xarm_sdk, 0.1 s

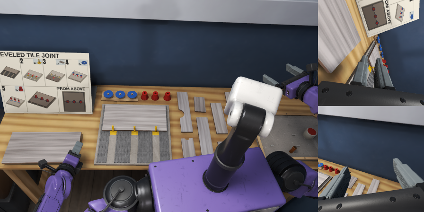R 416 -375 393, 94 16 -29, 22 -95 21, 94. L 391 409 96, 91 -26 -31, 15 -49 86, 18. Base. Camera -183 236 1048, 60 -16 -78, -19 -98 6
right.set_servo_cartesian([415.6, -375.2, 392.7, 144.5, -69.1, 47.0])
right.set_gripper_position(850)
left.set_servo_cartesian([390.9, 408.6, 95.6, 110.1, -24.2, 65.6])
left.set_gripper_position(166)
base.move(0.0, 0.0, 0.0)

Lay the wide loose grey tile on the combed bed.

right.set_servo_cartesian([415.9, -375.1, 392.6, 144.6, -69.1, 46.9])
left.set_servo_cartesian([352.2, 474.6, 83.3, 102.8, -14.0, 72.3])
